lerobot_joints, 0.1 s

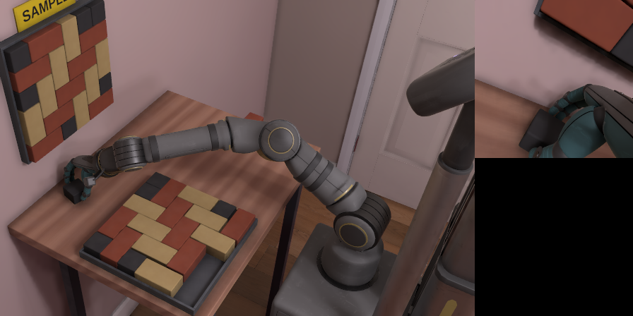R joints 4 53 54 61 -82 50 83, 677 226 27, 24 23 -94, 94 -32 16, 48, tips 13 9 105, 18 70 105, 4 70 106. Torso joints 358. Base. Camera -24 886 940, 31 -69 -66, -88 -47 7
{"j1.pos": 3.8, "j2.pos": 53.3, "j3.pos": 53.7, "j4.pos": 61.3, "j5.pos": -81.5, "j6.pos": 50.1, "j7.pos": 82.7, "grip.pos": 60, "thumb_x.pos": 12.6, "thumb_y.pos": 9.0, "thumb_z.pos": 104.5, "index_x.pos": 17.6, "index_y.pos": 69.8, "index_z.pos": 105.2, "middle_x.pos": 3.6, "middle_y.pos": 69.8, "middle_z.pos": 105.5, "t1.pos": 358.0, "forward.pos": 0.0, "left.pos": 0.0, "turn_left.pos": 0.0}

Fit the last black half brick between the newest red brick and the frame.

{"j1.pos": 4.5, "j2.pos": 53.9, "j3.pos": 55.1, "j4.pos": 61.7, "j5.pos": -83.0, "j6.pos": 50.6, "j7.pos": 83.2, "grip.pos": 48, "thumb_x.pos": 12.6, "thumb_y.pos": 13.7, "thumb_z.pos": 104.5, "index_x.pos": 17.7, "index_y.pos": 65.6, "index_z.pos": 105.1, "middle_x.pos": 3.6, "middle_y.pos": 65.5, "middle_z.pos": 105.5, "t1.pos": 357.3, "forward.pos": 0.1, "left.pos": 0.0, "turn_left.pos": 0.0}
